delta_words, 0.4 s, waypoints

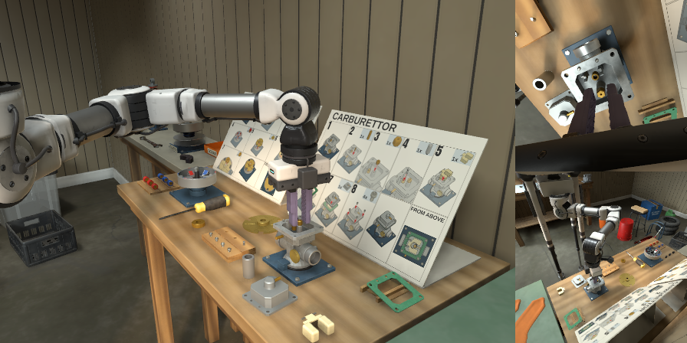R 73 350 754, 1 100 1, 93 -1 36, 17. Base. Camera 462, -1 32 95, 100 3 0

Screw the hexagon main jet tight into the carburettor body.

R right 0 tipaway 0 close 17 B500500500
